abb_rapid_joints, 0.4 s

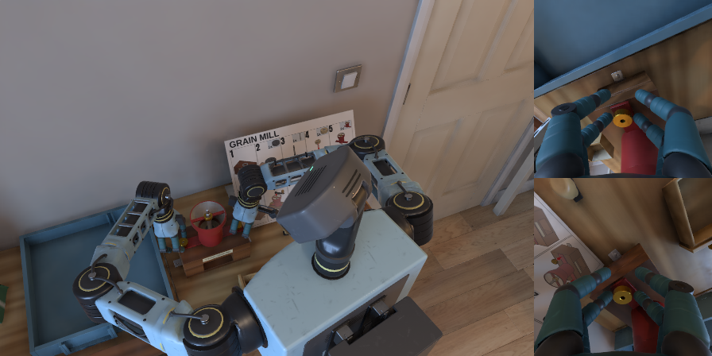R joints 69 30 -89 101 66 -77 -58, 451 -49 104, 10 9 -99, -65 76 0, 30, tips 19 -23 131, 19 23 131, -19 23 130, -19 -23 130. L joints 73 34 -88 81 -95 78 11, 508 139 103, -8 -11 -99, 82 -58 0, 31, tips 19 24 131, 19 -24 130, -19 -23 130, -19 23 130. Torso joints 825. Base. Camera -231 340 1274, 52 -36 -77, -55 -83 2
T_ROB_R: MoveAbsJ [69.1,29.7,-89.1,100.8,66.1,-77.4,-58.1], vmax, fine, tool0;
T_ROB_R: g_MoveTo 30.5;
T_ROB_R: Set_thumb [18.6,-23.2,130.7];
T_ROB_R: Set_index [18.6,23.4,130.8];
T_ROB_R: Set_middle [-18.6,23.0,130.3];
T_ROB_R: Set_ring [-18.6,-22.6,130.4];
T_ROB_L: MoveAbsJ [72.7,34.0,-88.2,81.0,-95.3,78.4,11.3], vmax, fine, tool0;
T_ROB_L: g_MoveTo 30.9;
T_ROB_L: Set_thumb [18.6,23.6,130.6];
T_ROB_L: Set_index [18.6,-23.6,130.2];
T_ROB_L: Set_middle [-18.6,-22.8,130.4];
T_ROB_L: Set_ring [-18.6,22.9,130.3];
Set_torso [825.2];
Set_base [0.0,0.0,0.0];

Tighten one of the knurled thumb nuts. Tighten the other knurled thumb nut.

T_ROB_R: MoveAbsJ [71.1,29.8,-89.8,95.4,73.9,-74.9,-99.2], vmax, fine, tool0;
T_ROB_R: g_MoveTo 32.2;
T_ROB_R: Set_thumb [18.6,-24.2,131.7];
T_ROB_R: Set_index [18.6,24.1,130.6];
T_ROB_R: Set_middle [-18.6,25.0,131.3];
T_ROB_R: Set_ring [-18.6,-24.6,131.4];
T_ROB_L: MoveAbsJ [70.9,39.1,-87.2,89.6,-99.5,74.9,46.8], vmax, fine, tool0;
T_ROB_L: g_MoveTo 32.8;
T_ROB_L: Set_thumb [18.6,24.6,131.6];
T_ROB_L: Set_index [18.6,-24.6,131.2];
T_ROB_L: Set_middle [-18.6,-24.8,131.4];
T_ROB_L: Set_ring [-18.6,24.9,131.3];
Set_base [0.1,0.1,0.0];
